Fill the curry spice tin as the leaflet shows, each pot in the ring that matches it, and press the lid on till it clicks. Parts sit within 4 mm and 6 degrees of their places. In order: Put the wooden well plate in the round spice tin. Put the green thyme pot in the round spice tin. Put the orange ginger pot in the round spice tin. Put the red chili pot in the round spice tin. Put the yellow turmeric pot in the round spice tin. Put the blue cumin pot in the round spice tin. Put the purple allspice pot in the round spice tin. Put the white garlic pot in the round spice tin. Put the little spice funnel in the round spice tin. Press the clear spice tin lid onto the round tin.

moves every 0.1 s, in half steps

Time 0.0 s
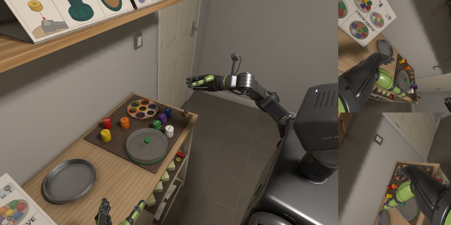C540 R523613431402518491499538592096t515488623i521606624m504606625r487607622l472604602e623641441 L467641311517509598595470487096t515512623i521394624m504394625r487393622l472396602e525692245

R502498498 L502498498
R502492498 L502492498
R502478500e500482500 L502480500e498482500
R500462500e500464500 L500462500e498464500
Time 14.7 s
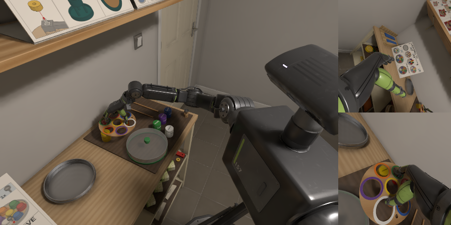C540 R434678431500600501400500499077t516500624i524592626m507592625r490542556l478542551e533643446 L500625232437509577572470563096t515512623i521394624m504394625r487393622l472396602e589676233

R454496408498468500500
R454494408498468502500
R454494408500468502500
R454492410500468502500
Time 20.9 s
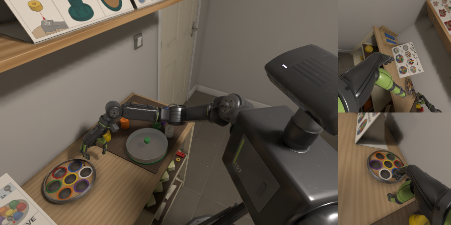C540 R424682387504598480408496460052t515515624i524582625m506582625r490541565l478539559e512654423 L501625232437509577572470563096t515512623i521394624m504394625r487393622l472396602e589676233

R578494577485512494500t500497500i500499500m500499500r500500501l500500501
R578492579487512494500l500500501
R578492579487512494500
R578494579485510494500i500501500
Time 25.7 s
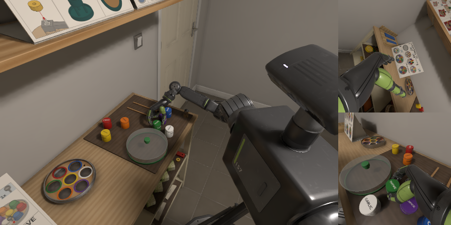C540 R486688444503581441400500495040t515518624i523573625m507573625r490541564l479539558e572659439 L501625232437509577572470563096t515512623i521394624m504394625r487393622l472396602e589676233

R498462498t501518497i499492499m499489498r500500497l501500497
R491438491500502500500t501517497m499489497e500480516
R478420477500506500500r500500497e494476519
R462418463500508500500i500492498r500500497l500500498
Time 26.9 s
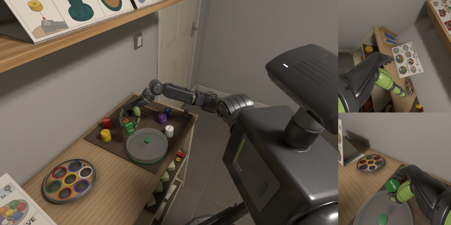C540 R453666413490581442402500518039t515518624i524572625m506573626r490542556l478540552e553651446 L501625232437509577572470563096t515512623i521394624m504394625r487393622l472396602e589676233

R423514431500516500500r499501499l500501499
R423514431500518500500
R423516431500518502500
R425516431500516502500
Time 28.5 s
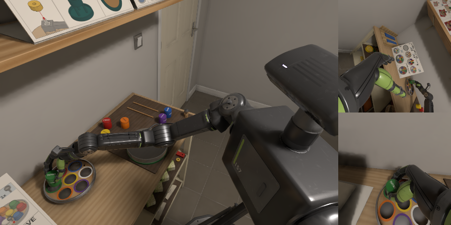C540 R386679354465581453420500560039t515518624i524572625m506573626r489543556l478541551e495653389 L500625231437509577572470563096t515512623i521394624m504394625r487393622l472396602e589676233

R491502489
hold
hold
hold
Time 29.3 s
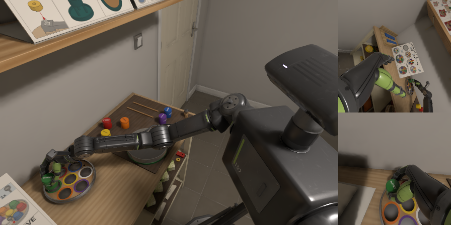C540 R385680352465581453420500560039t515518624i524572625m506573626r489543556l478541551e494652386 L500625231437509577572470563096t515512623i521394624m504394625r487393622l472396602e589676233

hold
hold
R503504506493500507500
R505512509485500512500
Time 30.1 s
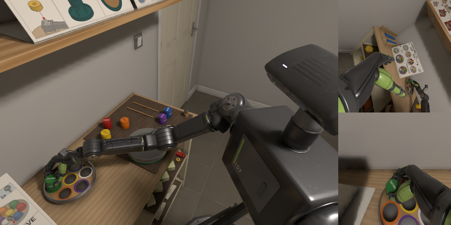C540 R386685354459573445420500560039t515518624i524572625m506573626r489543556l478541551e499658389 L501625232437509577572470563096t515512623i521394624m504394625r487393622l472396602e589676233

R500506500511500491500
R499508494515500490500
R497510492513500489500
R497512494511500491500
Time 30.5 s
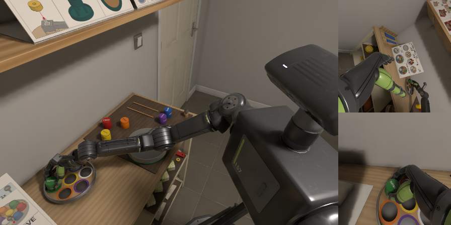C540 R385688353464581453420500560039t515518624i524572625m506573626r489543556l478541551e496655386 L500625232437509577572470563096t515512623i521394624m504394625r487393622l472396602e589676233

hold
hold
hold
hold
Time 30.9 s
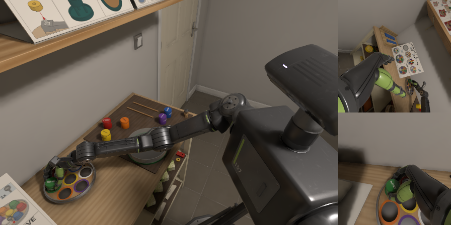C540 R385688353465582454420500560039t515518624i524572625m506573626r489543556l478541551e495653385 L501625232437509577572470563096t515512623i521394624m504394625r487393622l472396602e589676233

R502498502
R502498504
hold
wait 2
Rt500509499i499497500m500495499
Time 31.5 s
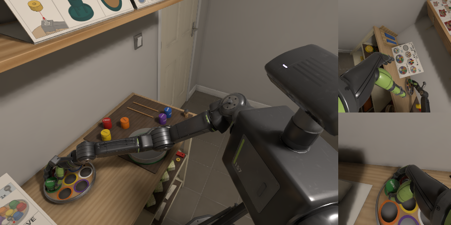C540 R385688353465582454420500560039t515518624i524572625m506573626r489543556l478541551e495653385 L501625232437509577572470563096t515512623i521394624m504394625r487393622l472396602e589676233

Rt499500500i500499500m500499500
Rt500498500i500502500m500502500
Rt500496500i500504500m500504500
Rt500494500i500508500m500509500r500499502l500499501
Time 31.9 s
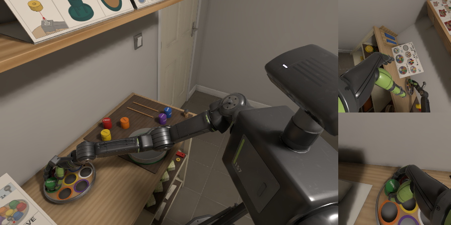C540 R385688353465582454420500560044t515515624i524574625m506575626r489543556l478541551e495653385 L501625232437509577572470563096t515512623i521394624m504394625r487393622l472396602e589676233

Ri500507500r500498506l501498505
Rt500498500r500499504l501499504
Rt500501500m500501499r500499503l501498504
R506484505r500499505l501499504
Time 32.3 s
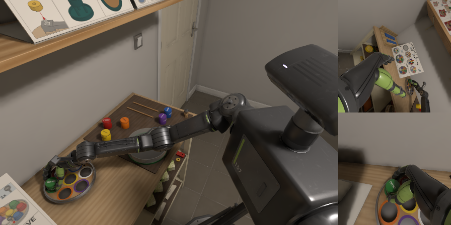C540 R385688353465582454420500560055t515511624i524581625m506582626r490541560l478540555e495653385 L501625232437509577572470563096t515512623i521394624m504394625r487393622l472396602e589676233

R509462511500502500500
R521452531500506502500r500500504l500501503
R540454559498510504500l500500501
R555468581495512506500r500500501l500500501e544534575
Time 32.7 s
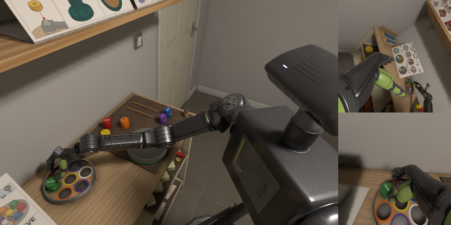C540 R389680360462581455423499564054t515512625i524581625m506582625r490540565l478539559e498657392 L500625231437509577572470563096t515512623i521394624m504394625r487393622l472396602e589676233

R560484589495512506500
R562496594495512506500
R562498594495514506500
R564498592495514506500
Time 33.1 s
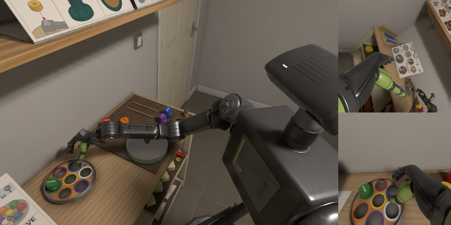C540 R402678380454578457430498571054t515512625i524581625m506582625r490540566l478539559e511664409 L501625232437509577572470563096t515512623i521394624m504394625r487393622l472396602e589676233

R562500590495514506500
R562500592495514506500
R562500592495514506500e571504562
R562500592495514506500
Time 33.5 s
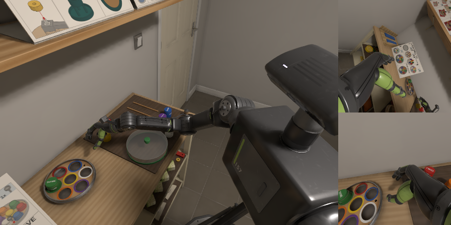C540 R415678400446574460438498579054t515512625i524581625m506582625r490540566l478539559e527667422 L501625232437509577572470563096t515512623i521394624m504394625r487393622l472396602e589676233

R562498592495514506500
R562498590495514506500
R562498590495514506500
R563498588495514506500
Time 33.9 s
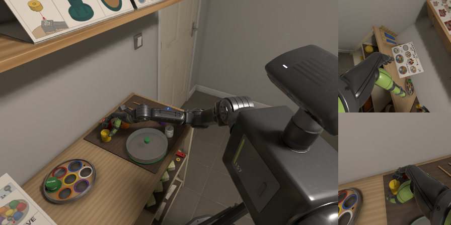C540 R429678421439570463447498585054t515512625i524581625m506582625r490540566l478539559e544666432 L501625232437509577572470563096t515512623i521394624m504394625r487393622l472396602e589676233

R560498589495514506500e574488524
R560500589495514506500e572488520
R561500587497514506500e569490514
R554500577498512504500
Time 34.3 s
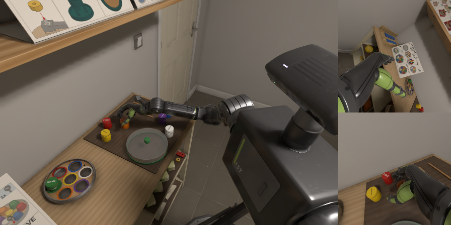C540 R442678441432566468457499590054t515512625i524581625m506582625r490540566l478539559e560664436 L501625232437509577572470563096t515512623i521394624m504394625r487393622l472396602e589676233

R540498559498510504500
R524500535
R511500513500504500500
R502498502500502500500
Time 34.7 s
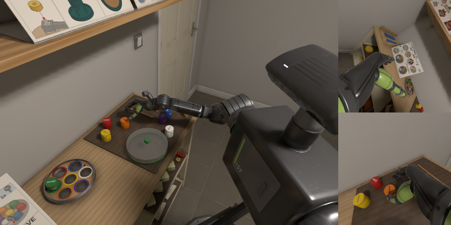C540 R448678450430565471461500592054t515512625i524581625m506582625r490540566l478539559e566663436 L501625232437509577572470563096t515512623i521394624m504394625r487393622l472396602e589676233

hold
hold
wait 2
R498498496
hold
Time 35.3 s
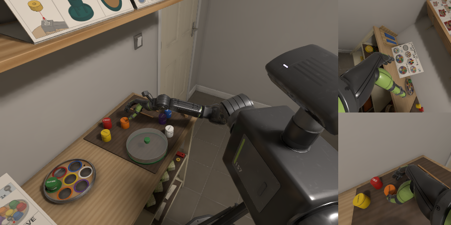C540 R448678450429565471462500592054t515512625i524581625m506582625r490540566l478539559e566663436 L501625232437509577572470563096t515512623i521394624m504394625r487393622l472396602e589676233

hold
hold
R489520495
R479542492
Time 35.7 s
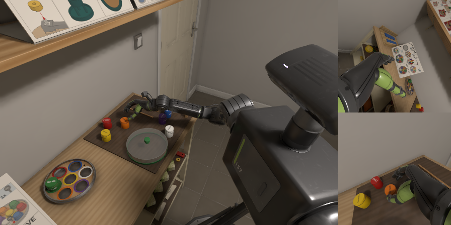C540 R446679449429565471462500592054t515512625i524581625m506582625r490540566l478539559e565664436 L501625232437509577572470563096t515512623i521394624m504394625r487393622l472396602e589676233

R477548491
R483544492
R493526495
hold
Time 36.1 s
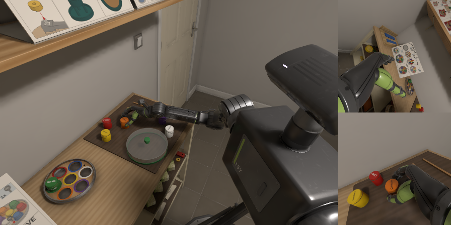C540 R443689448430565471461500592054t515512625i524581625m506582625r490540566l478539559e562668432 L501625232437509577572470563096t515512623i521394624m504394625r487393622l472396602e589676233

hold
hold
hold
R500498500
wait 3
Rt500510500i500495500m500490500
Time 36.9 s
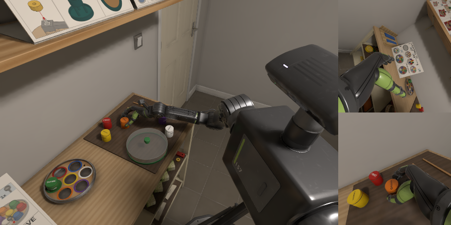C540 R443689448429565471462500592054t515512625i524581625m506581625r490540566l478539559e562668432 L501625232437509577572470563096t515512623i521394624m504394625r487393622l472396602e589676233

hold
Rt500504500i500495500m500495500
Rt500497500i500495500m500501500
R502498500i500495500
Rt501504499i500499500m500498500
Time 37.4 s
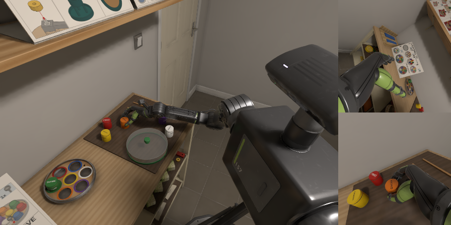C540 R443689448429565471462500592045t515515625i524574625m506576625r490540566l478539559e562668432 L501625232437509577572470563096t515512623i521394624m504394625r487393622l472396602e589676233

Rt501512498i499497499m500494499r500501498l501501498
Rt501519497i499494499m500491498r500500497
R500484498t501517497i499491498l501501497
R498462496t501517497i499490498m500491497r500500497e496486516
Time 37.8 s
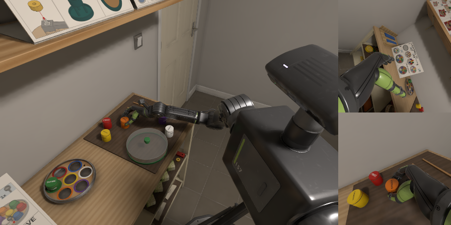C540 R443688448430565471462500592040t515519624i524574625m506574625r490540563l479540557e562667432 L501625232437509577572470563096t515512623i521394624m504394625r487393622l472396602e589676233

R492438481m500490497r500500497l500500498e488484517
R483426456l500500498e471492509
R472432430r500500497l500500498e454502497
R464454413e443512484
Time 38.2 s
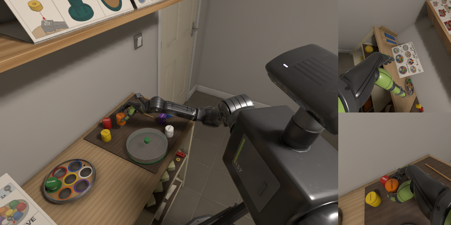C540 R440675441429564471462500592040t515519624i524574625m507574625r490540561l479540555e556666434 L501625232437509577572470563096t515512623i521394624m504394625r487393622l472396602e589676233

R458474405r500501497l500501498e439520469
R459492399e438524459
R459502399e439526451
R459506401r500501498l500501498e442524443
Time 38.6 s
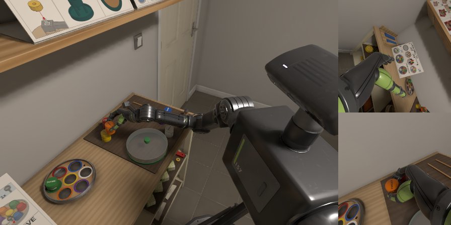C540 R430671417429565471462500592040t515519624i524574625m507574625r490541558l478541553e542671425 L500625232437509577572470563096t515512623i521394624m504394625r487393622l472396602e589676233

R459510401e443522437
R459512401e445518433
R459512399498500500500i499492499r500502499e448514430
R461510401e450510428
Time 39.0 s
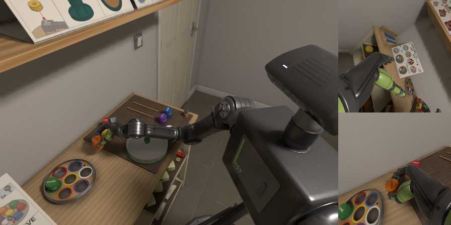C540 R420674395430565471462500592040t515519624i524574625m507574625r490542556l478542551e529675410 L500625232437509577572470563096t515512623i521394624m504394625r487393622l472396602e589676233

R461510401e452506426
R461510401e454500424
R461510403e456494425
R461510403e458488427
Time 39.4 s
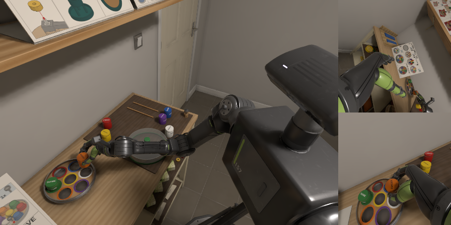C540 R411677372429565471462500592040t515519624i524574625m507574625r490543556l478542551e519675393 L500625232437509577572470563096t515512623i521394624m504394625r487393622l472396602e589676233

R466508414e460484441
R475506435e466480466
R486504462e475484487
R495498487
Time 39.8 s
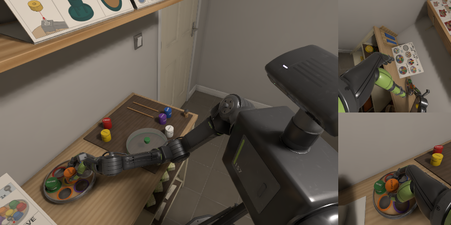C540 R405679357429564471462500592040t515519624i524574625m507574625r490543556l478542551e512671385 L500625231437509577572470563096t515512623i521394624m504394625r487393622l472396602e589676233

hold
hold
hold
hold
hold
